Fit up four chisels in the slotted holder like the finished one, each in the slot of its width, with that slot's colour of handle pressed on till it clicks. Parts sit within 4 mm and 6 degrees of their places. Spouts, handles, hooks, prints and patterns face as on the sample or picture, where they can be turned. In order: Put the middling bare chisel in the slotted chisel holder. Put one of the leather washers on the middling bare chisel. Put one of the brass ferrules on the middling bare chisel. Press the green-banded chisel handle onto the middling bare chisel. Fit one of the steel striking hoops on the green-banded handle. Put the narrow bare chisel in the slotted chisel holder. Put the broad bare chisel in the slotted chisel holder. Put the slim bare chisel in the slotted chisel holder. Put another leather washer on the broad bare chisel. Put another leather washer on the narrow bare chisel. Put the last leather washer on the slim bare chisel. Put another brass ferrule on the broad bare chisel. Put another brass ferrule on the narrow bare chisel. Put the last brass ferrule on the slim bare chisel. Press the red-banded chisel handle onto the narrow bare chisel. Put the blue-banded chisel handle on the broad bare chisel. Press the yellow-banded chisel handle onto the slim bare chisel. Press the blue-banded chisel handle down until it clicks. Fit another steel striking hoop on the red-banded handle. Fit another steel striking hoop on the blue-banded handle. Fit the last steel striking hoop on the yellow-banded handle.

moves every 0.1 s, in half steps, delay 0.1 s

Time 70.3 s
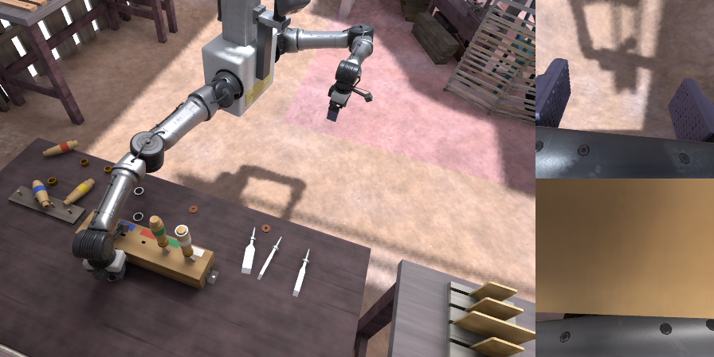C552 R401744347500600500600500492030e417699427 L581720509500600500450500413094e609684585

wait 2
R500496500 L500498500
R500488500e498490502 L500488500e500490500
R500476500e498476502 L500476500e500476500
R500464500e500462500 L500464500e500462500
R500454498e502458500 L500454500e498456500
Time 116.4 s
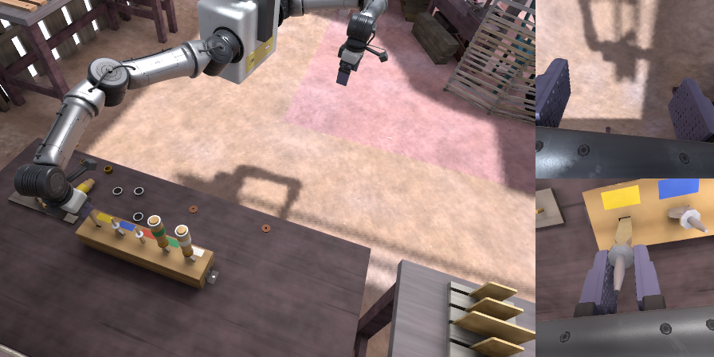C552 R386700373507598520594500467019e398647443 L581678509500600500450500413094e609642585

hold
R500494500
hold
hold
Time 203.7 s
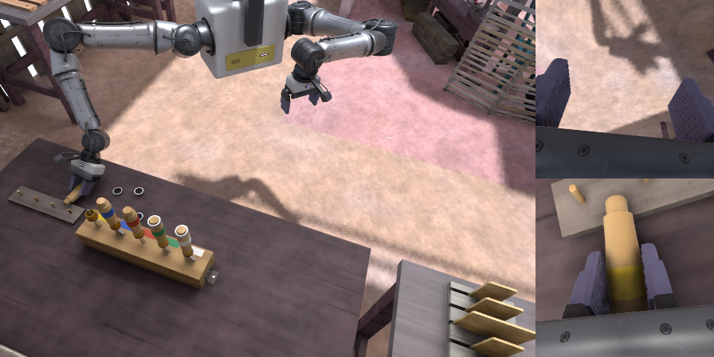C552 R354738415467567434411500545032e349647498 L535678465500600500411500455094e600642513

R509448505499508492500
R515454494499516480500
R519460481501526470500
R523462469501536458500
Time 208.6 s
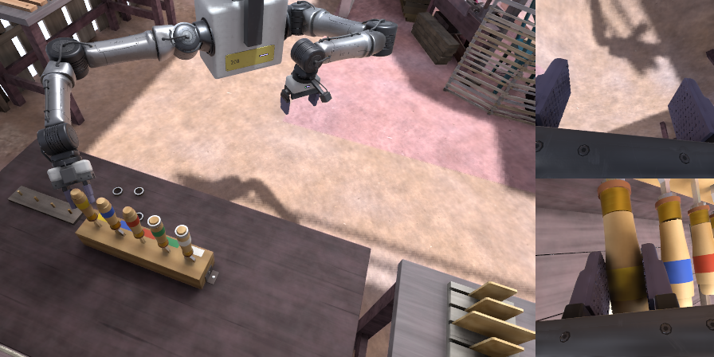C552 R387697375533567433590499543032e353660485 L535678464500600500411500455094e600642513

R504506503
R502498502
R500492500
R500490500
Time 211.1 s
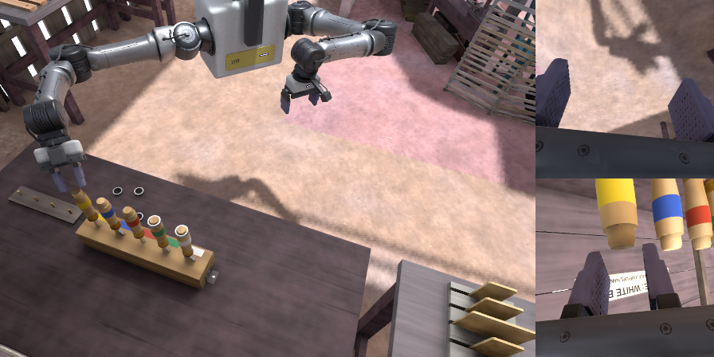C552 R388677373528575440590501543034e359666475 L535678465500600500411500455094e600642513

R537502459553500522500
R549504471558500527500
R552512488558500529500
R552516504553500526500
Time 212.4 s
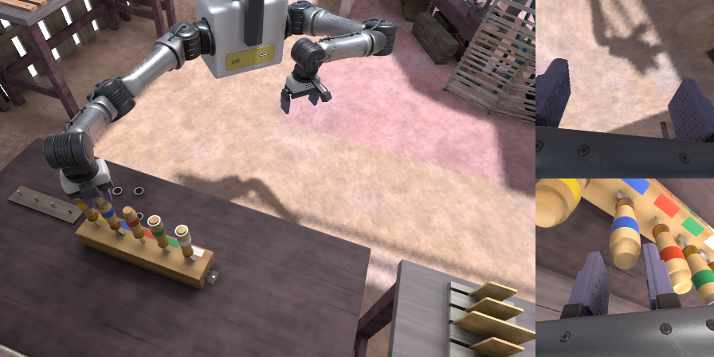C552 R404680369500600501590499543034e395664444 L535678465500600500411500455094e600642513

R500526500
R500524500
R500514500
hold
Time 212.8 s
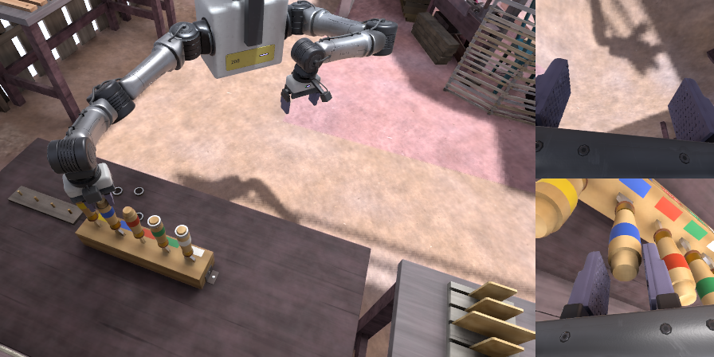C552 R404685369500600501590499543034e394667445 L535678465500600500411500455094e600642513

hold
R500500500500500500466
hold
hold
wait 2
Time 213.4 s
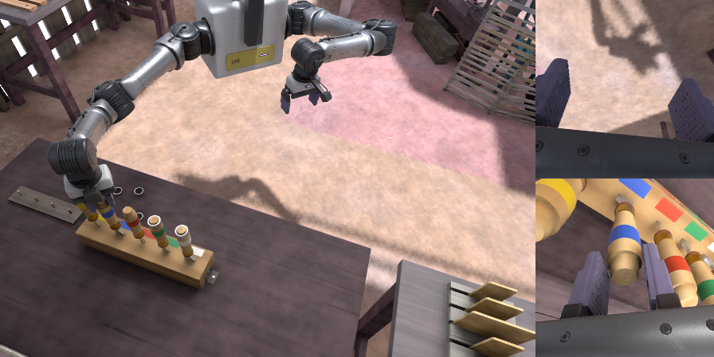C552 R404685369500600501590499543026e394667445 L535678465500600500411500455094e600642513

hold
hold
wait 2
R500506502
R500512502
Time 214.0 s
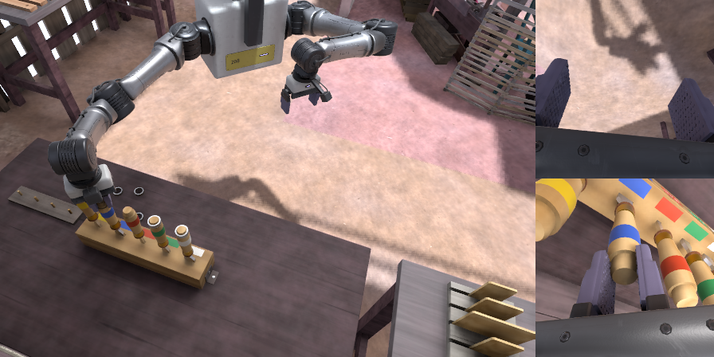C552 R404685369500600501590499543023e394667445 L535678465500600500411500455094e600642513

R499518504
R499524506
R501530508
R500536510
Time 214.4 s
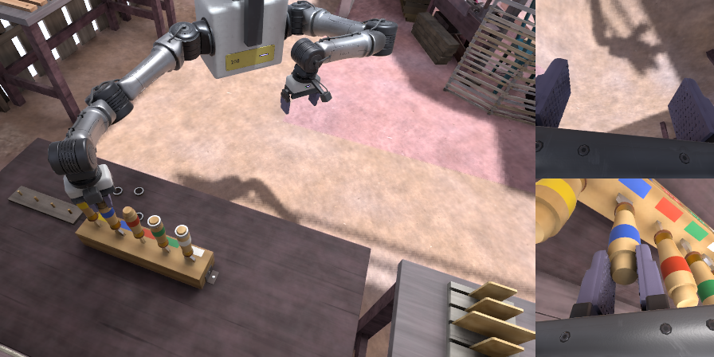C552 R404685369501600500590499543023e393668446 L535678464500600500411500455094e600642513

R500542510
R500546512
R500548512
hold
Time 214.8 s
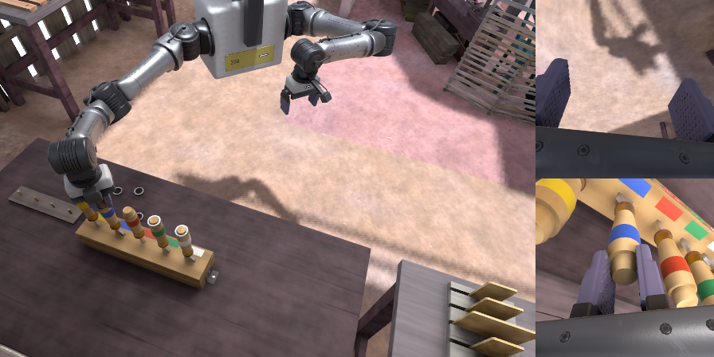C552 R404685369501600499590499543023e391669446 L534678464500600499411500455094e600642513

hold
R500546512
R498538510
R499530508
R499520504
R500508502
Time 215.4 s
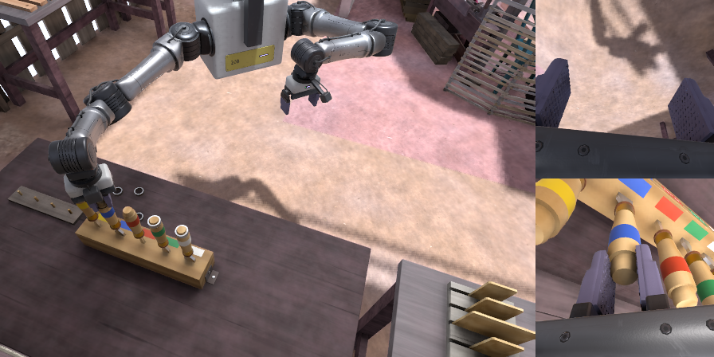C552 R404685369501600499590499543023e392668446 L535678464500600500411500455094e600642513

R500500500
R500492498
R500490498
hold
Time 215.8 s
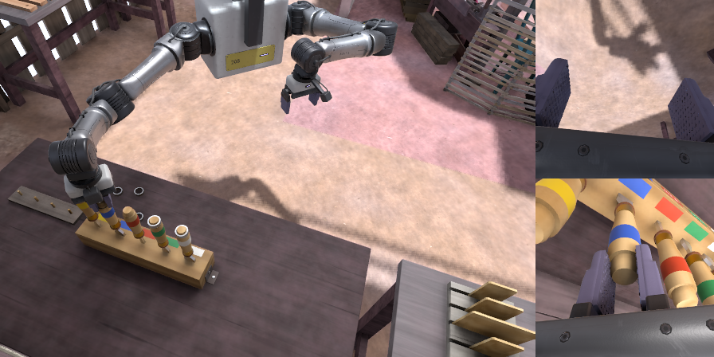C552 R404685369500600501590499543023e394667445 L535678465500600500411500455094e600642513

hold
hold
R500504502498500500500
R501508504496500501515
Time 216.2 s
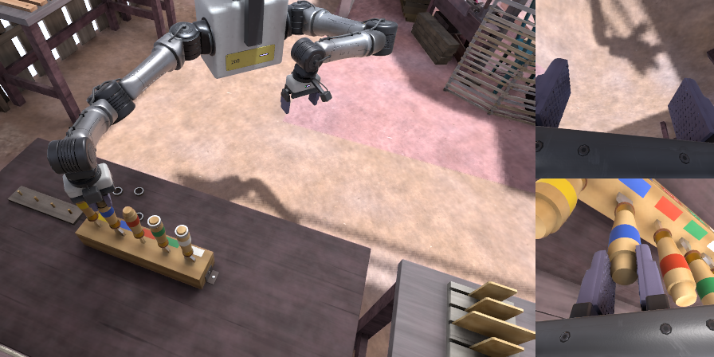C552 R404684369500600501590499543023e394667445 L535678465500600500411500455094e600642513

hold
hold
hold
hold
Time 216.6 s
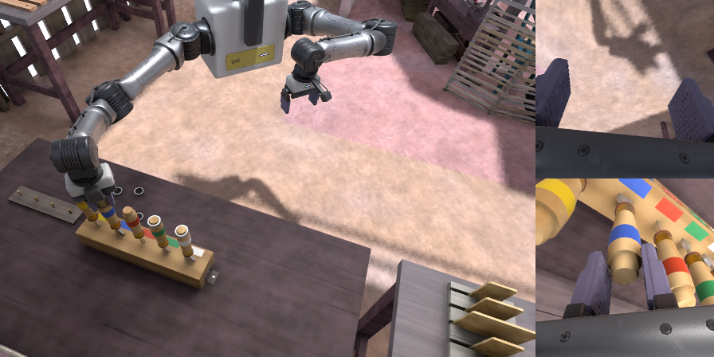C552 R405685369500600499590501543038e393668446 L535678465500600500411500455094e600642513

hold
hold
hold
R500488500500500500510
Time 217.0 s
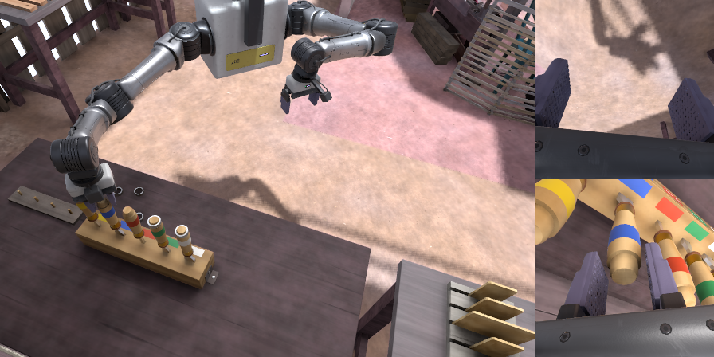C552 R405685369500600499590501543038e393668446 L535678465500600500411500455094e600642513

R500474502500498500500
R500462512502492502500
R500462526503482507500e478472511 Le500500500
R501474547506468513500e453462529
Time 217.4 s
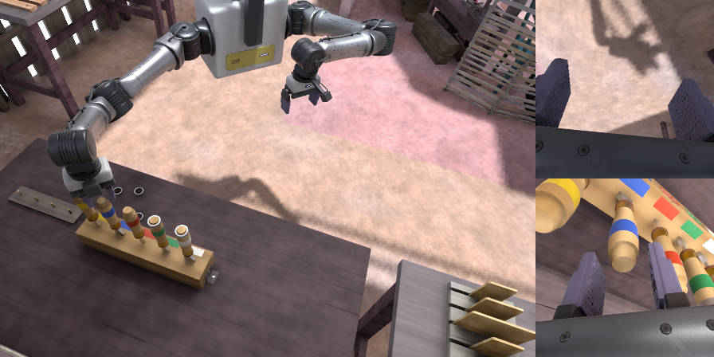C552 R405679372498600500587502548048e392664446 L535678465500600500411500455094e600642513

R498488564509454520500e437462539
R500508575513444522500e437474543
R500526577514438525500e443484540
R502550567516434525500e452502537
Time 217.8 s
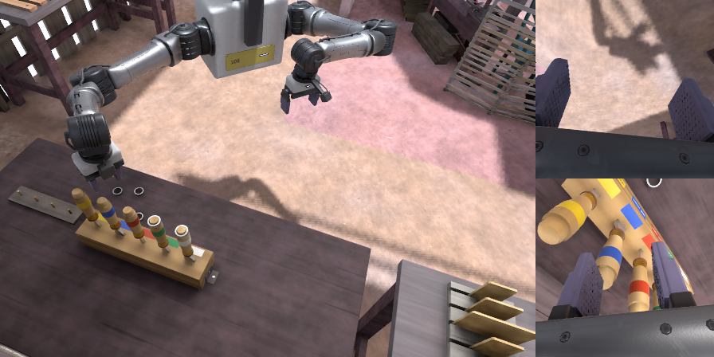C552 R405679386482598503563509577048e379659454 L535678465500600500411500455094e600642513

R502576555516434525500
R504606537516434527500
R505628523514436526500
R504648511512438524500
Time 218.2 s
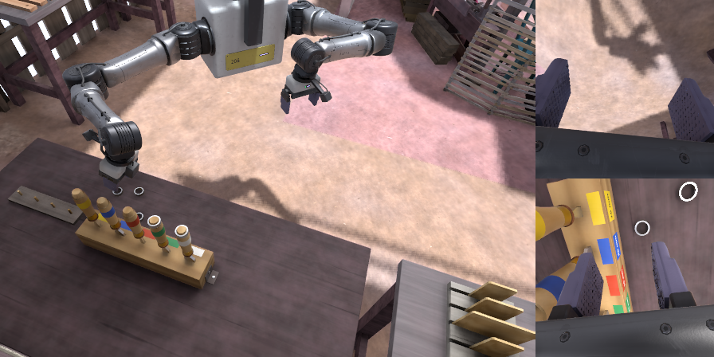C552 R406699394462593500520508598048e373664459 L535678465500600500411500455094e600642513

R504652503513442522500
R502636498511452518500e509530493
R503608494506466513500e514522490
R499574494503480507500
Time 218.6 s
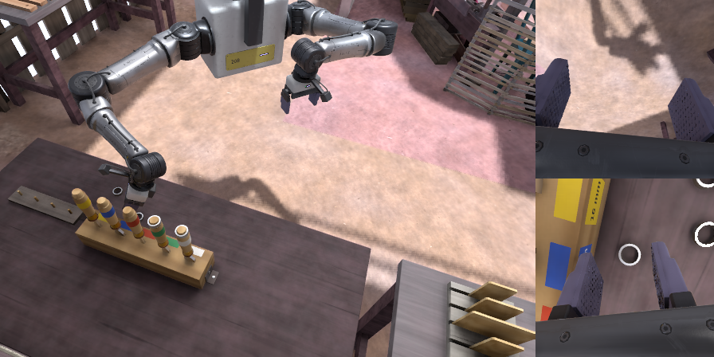C552 R406727394451587492485501599048e375670458 L535678465500600500411500455094e600642513

R496550497
R496524499
hold
hold
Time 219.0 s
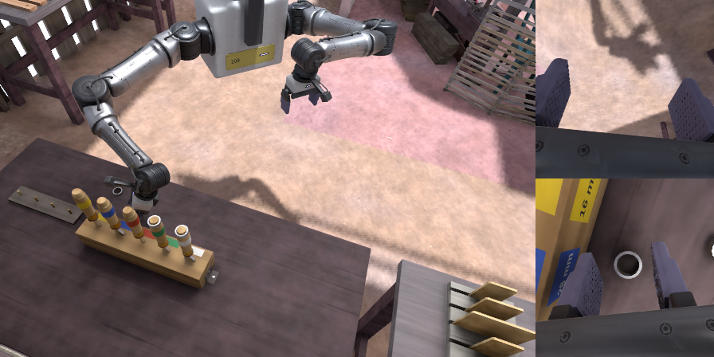C552 R405733394451587491482500598048e376672457 L535678465500600500411500455094e600642513

hold
R500500500
R498506500
R498514500
R496522499
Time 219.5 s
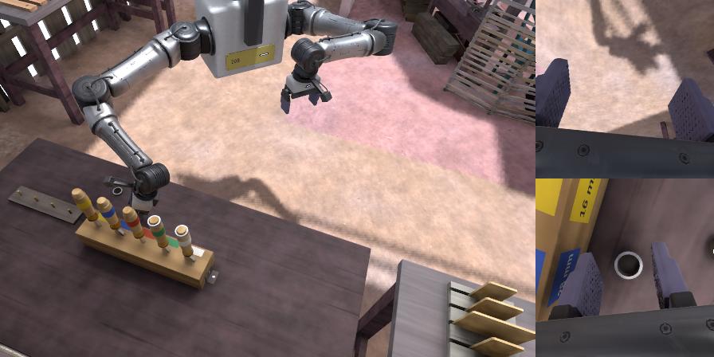C552 R405735394451587491482500598048e376673457 L535678465500600500411500455094e600642513

R496530499
R494532499
R496530499
R496520499
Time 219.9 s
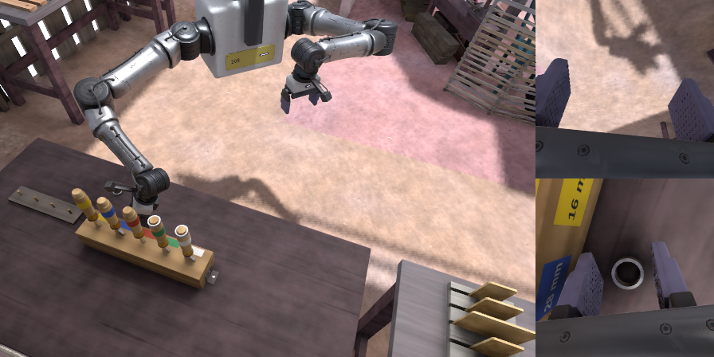C552 R404741394451587491482500598048e377675457 L535678465500600500411500455094e600642513

hold
hold
hold
R502500498500500500460
R502500500500500500460
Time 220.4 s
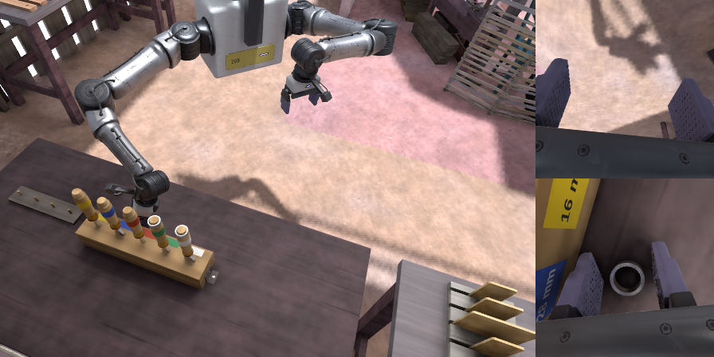C552 R404742393451587491482500598048e377675457 L535678465500600500411500455094e600642513

R500500500500500500460
hold
hold
R500500500500500500462
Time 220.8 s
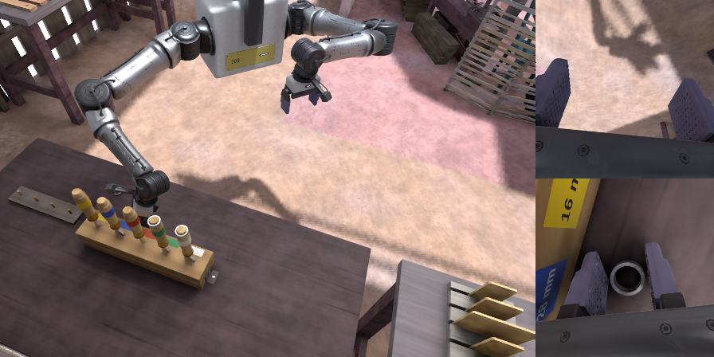C552 R404742393451587491482500598031e377675457 L535678465500600500411500455094e600642513

hold
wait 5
R502488500
R506472501
R512442500
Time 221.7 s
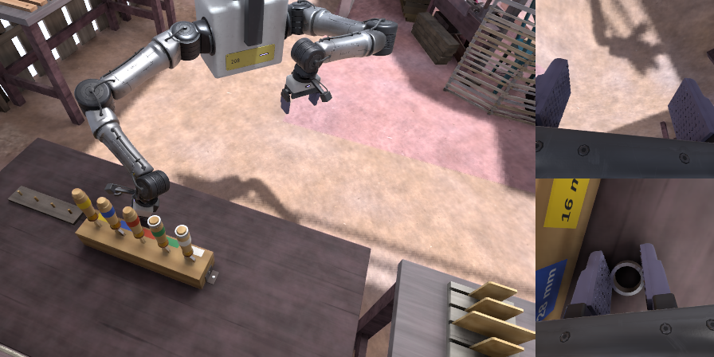C552 R404740394451587491482500598030e376674457 L535678465500600500411500455094e600642513

R518414501
R528388500
R536376500e505464493
R543374495e519460481
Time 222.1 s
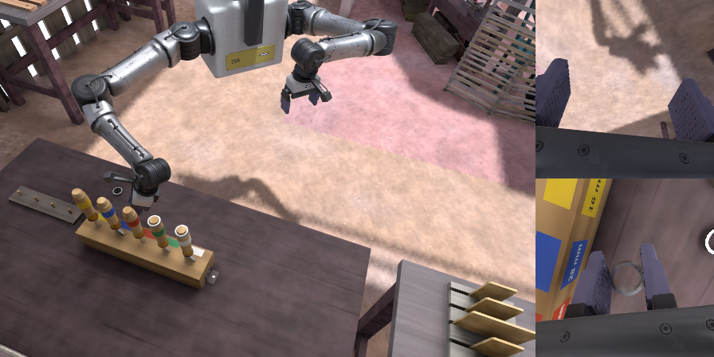C552 R409722394451587491482500598030e376669456 L535678465500600500411500455094e600642513

R545376487
R540382476
R534392465e543456472
R524404451e549444471
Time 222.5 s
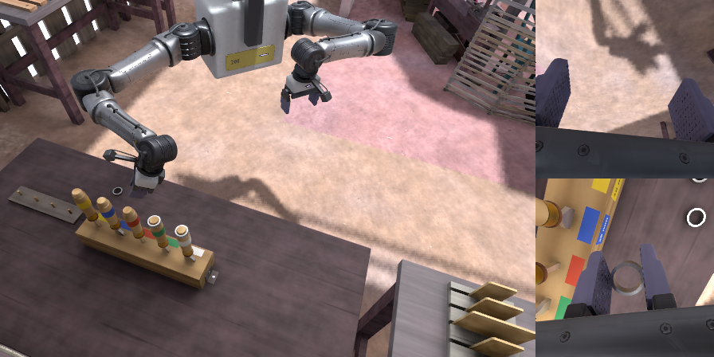C552 R417697390451587491482500598030e383661451 L535678465500600500411500455094e600642513

R516412438e555432474
R506424422e565436472
R499434413e576452469
R495448416e577466472
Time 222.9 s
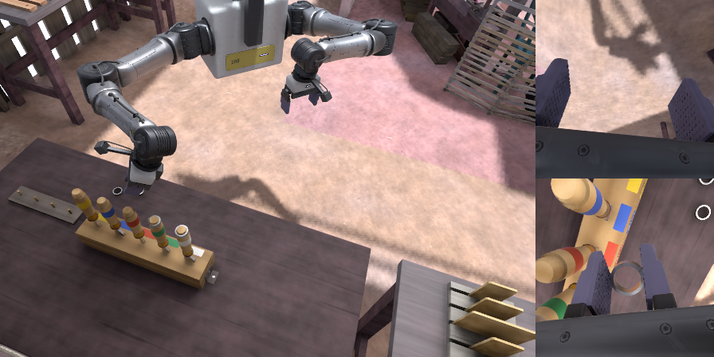C552 R420680377451587492482499598030e397648445 L535678465500600500411500455094e600642513

R493462426e577482472
R492484446e558492481
R495508467
R497524483
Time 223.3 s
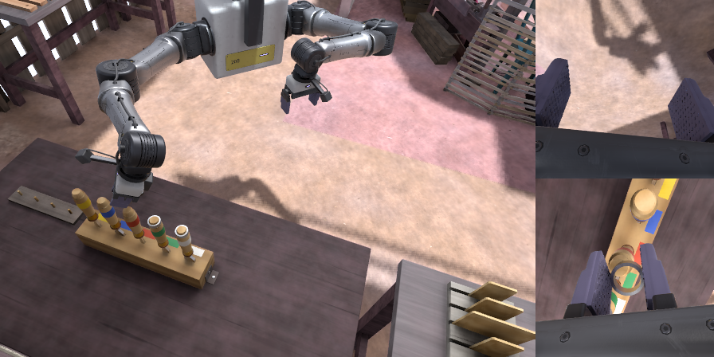C552 R419673364451587491482500598030e409646441 L535678465500600500411500455094e600642513

R499526494
R500518500
hold
hold
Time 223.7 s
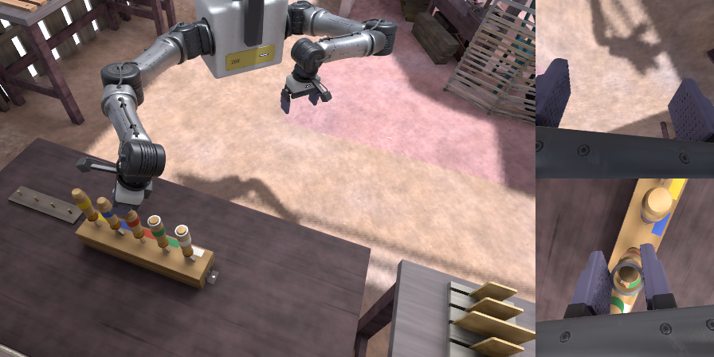C552 R419677362451587491482500598030e409648441 L535678465500600500411500455094e600642513

hold
R500506500
R500514500
R500516500
R500516500
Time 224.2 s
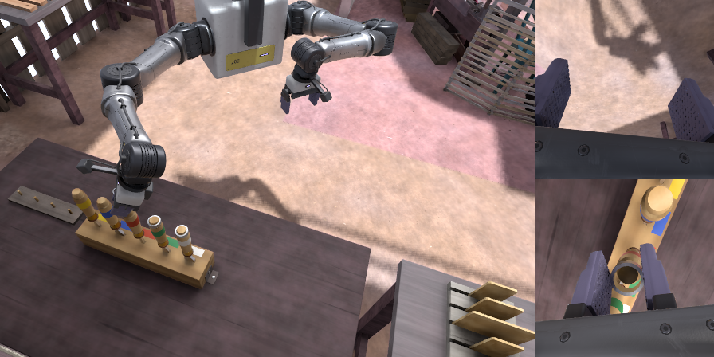C552 R419679362451587491482500598030e408649441 L535678465500600500411500455094e600642513

R500514500
R500514500502500500510
R500514500
hold
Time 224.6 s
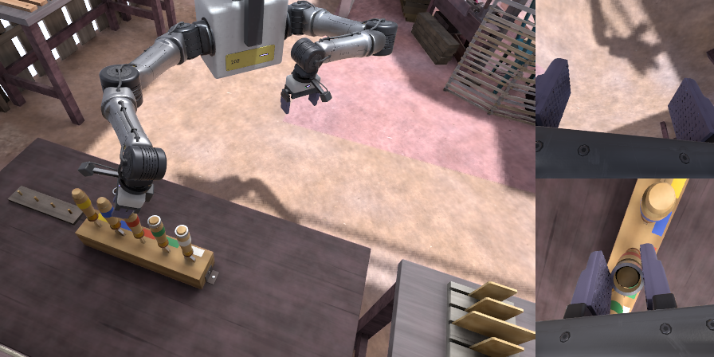C552 R419680362451587492482499598030e408649440 L535678465500600500411500455094e600642513

hold
hold
hold
R500496498498500498500
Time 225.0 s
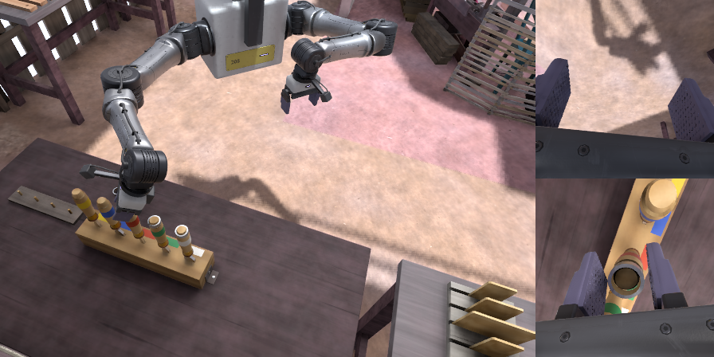C552 R419682363451587492482499598040e408650440 L535678465500600500411500455094e600642513

R502496498499500492500
R504496501502500484500
R506496503507500469500
R510492502509500455500
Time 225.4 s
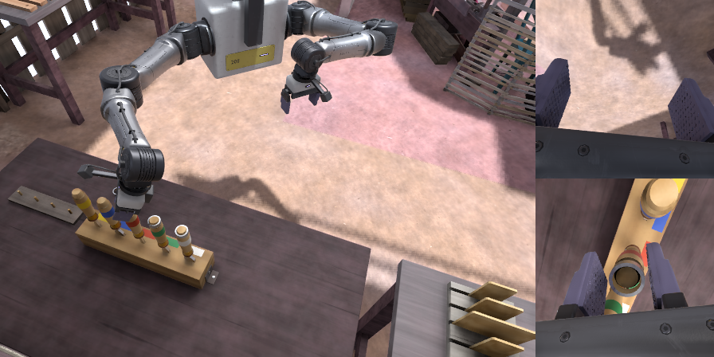C552 R419681362458590493482499598040e407650441 L535678465500600500411500455094e600642513

R512490502510500447500
R514488502508500447500
R510492502506500459500
R506494501504500474486
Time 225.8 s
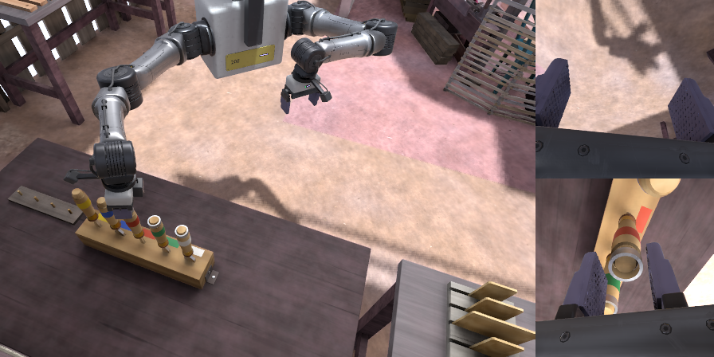C552 R422679363493600499482500598040e406651441 L535678465500600500411500455094e600642513

hold
hold
hold
hold
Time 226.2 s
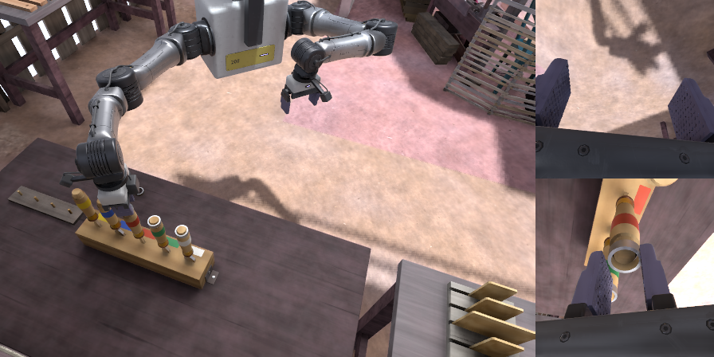C552 R422679363500600500481500598026e406651441 L535678465500600500411500455094e600642513

hold
R500508500
R500516502502502498500
R499522504
R499524506
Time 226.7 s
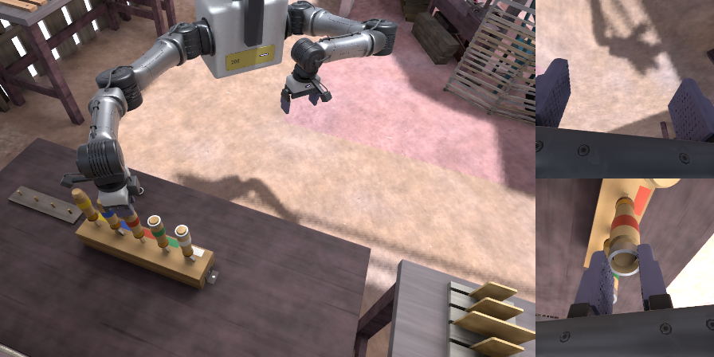C552 R422680363501600501482500598026e405652441 L535678465500600500411500455094e600642513

R499532508
R498540510
R498548510
R498556512502500502500e481518505
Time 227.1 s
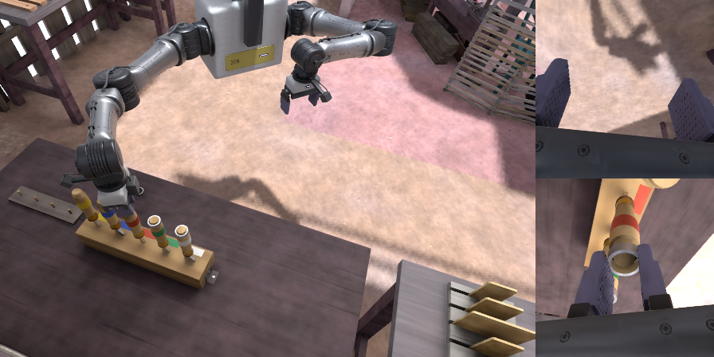C552 R422680363501600500482501598026e403653442 L534678464500600499411500455094e600642513

R498560514
R498556514
R498550512
hold
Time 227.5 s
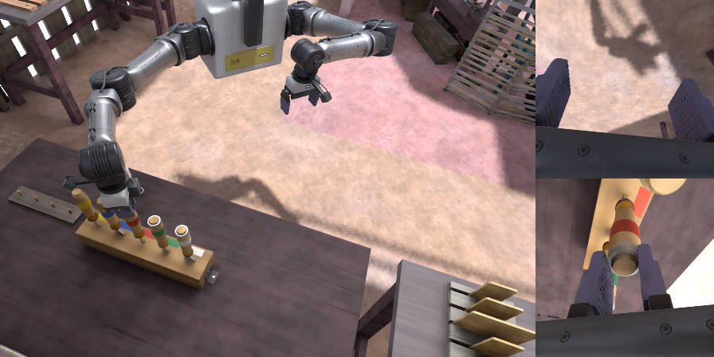C552 R422683364501600499482501598026e401653442 L534678464500600499411500455094e600642513

hold
hold
hold
R498532510
R499518508504500501522
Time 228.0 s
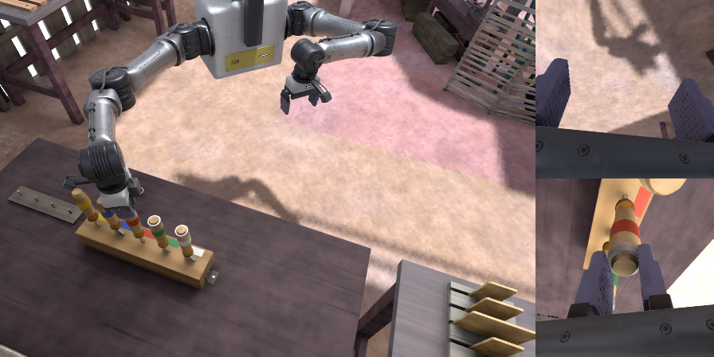C552 R422683364501600499482501598026e401653442 L535678464500600499411500455094e600642513

R497494508502500500500
R495474509500498500500
R486476524498496500500
R475496543500494500500
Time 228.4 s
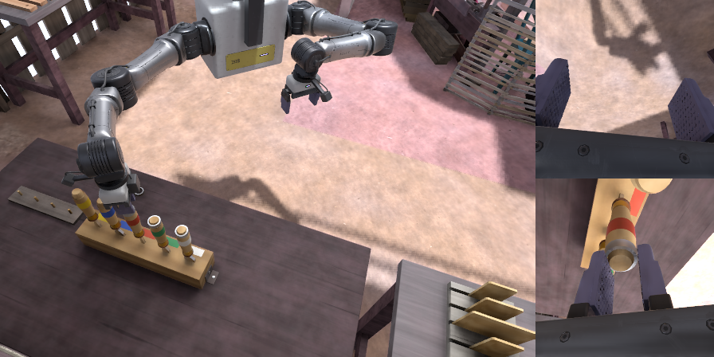C552 R421679366501600499480501598033e399652443 L535678465500600500411500455094e600642513

R463526569500492500500
R458544589500490500500e389526562
R456558598502490500500
R459564597502488500500
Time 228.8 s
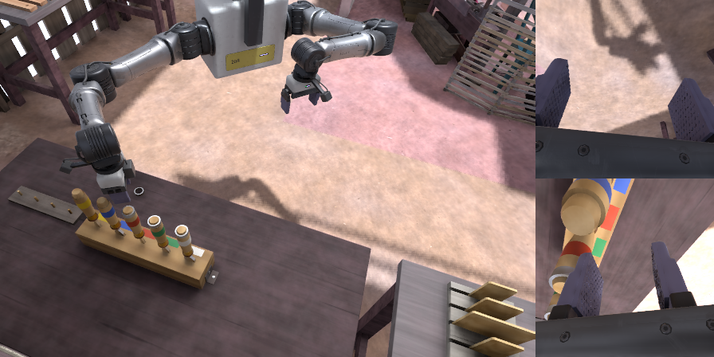C552 R413687383501600499474501597048e378657455 L535678465500600500411500455094e600642513

R463576593502488500500
R467586594502488500500
R471598593502488500500
R476604589502486500500
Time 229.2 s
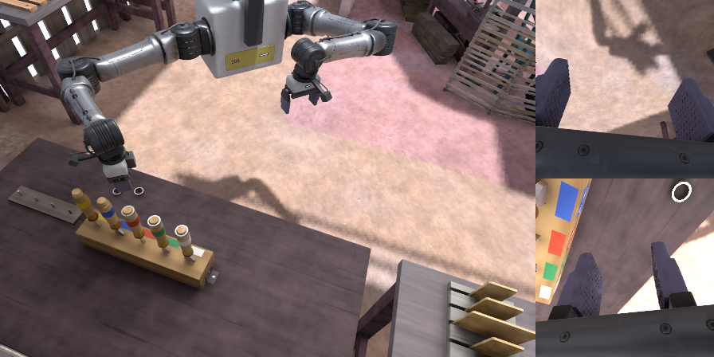C552 R406704401500600499466501594048e362663471 L535678465500600500411500455094e600642513

R479610584502486500500
R484608578502488500500
R488600561500490500500
R492586541
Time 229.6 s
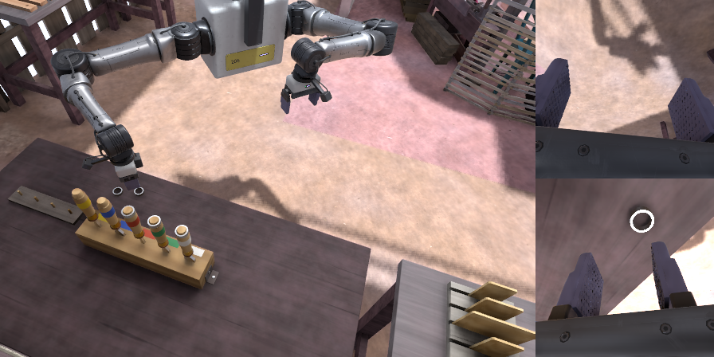C552 R403725417500600500458500591048e355666482 L535678465500600500411500455094e600642513

R495566521500496498500
R499544508
R500524500
hold
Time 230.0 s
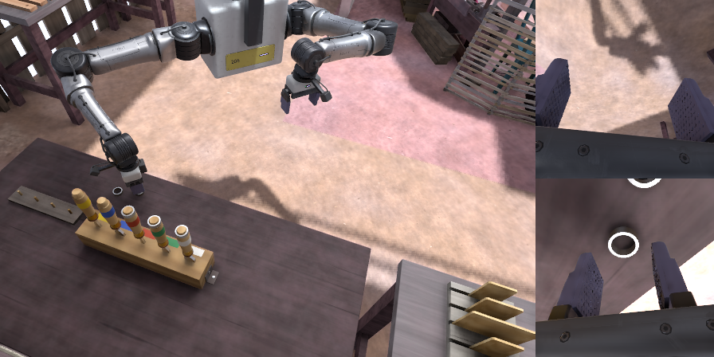C552 R402736420500600500456500590048e354666482 L535678465500600500411500455094e600642513

hold
hold
R500508500
R500518500
R500530500
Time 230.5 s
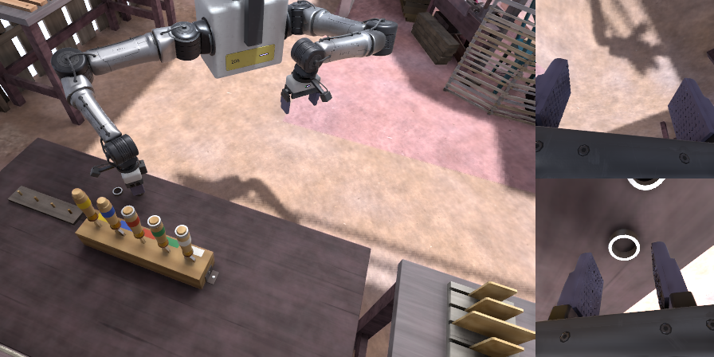C552 R402737420501600500457500590048e354667482 L535678465500600500411500455094e600642513

R500534500500500502500
R500530500
R500524500
R500514500
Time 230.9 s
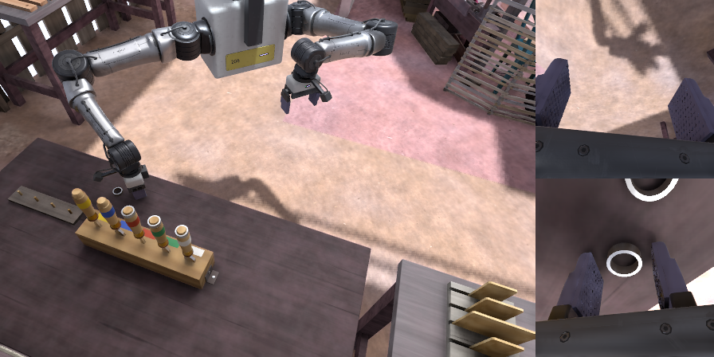C552 R402743420500600500457500590048e356667480 L535678465500600500411500455094e600642513

hold
hold
R500500498500500500460
R500500498500500500460
R500500500500500500460
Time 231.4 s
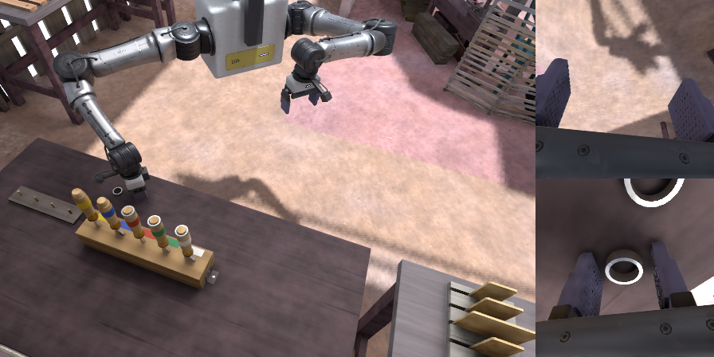C552 R402744420500600500457500590048e356668480 L535678465500600500411500455094e600642513

hold
R500500500500500500460
R500500500500500500464
hold
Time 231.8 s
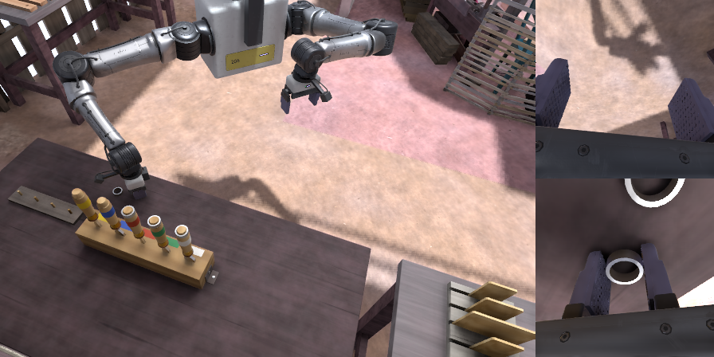C552 R402744420500600500457500590030e356668480 L535678465500600500411500455094e600642513

hold
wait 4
R500486500
R500468498
R501436496500502500500
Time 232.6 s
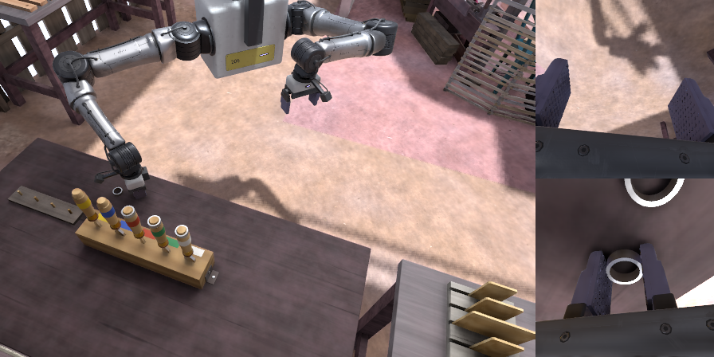C552 R402742420500600500457500590030e355667481 L535678465500600500411500455094e600642513

R500408490500504500500
R499382478500508500500
R500368464500512500500
R502366450500516500500
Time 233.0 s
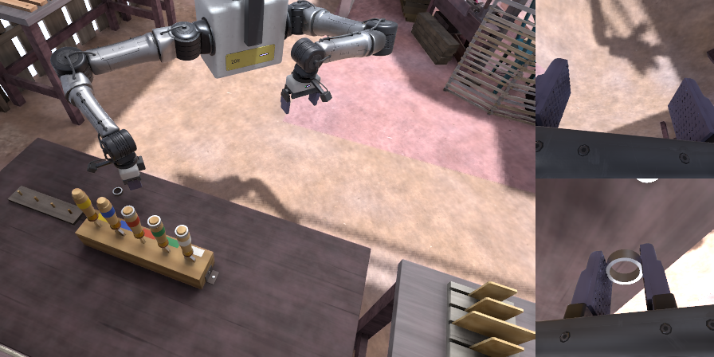C552 R402722417500600500460500592030e355665482 L535678465500600500411500455094e600642513

R504372438502520500500
R503382428502524500500e539484443 Le498500500
R504394422500524500500
R503402413498526502500
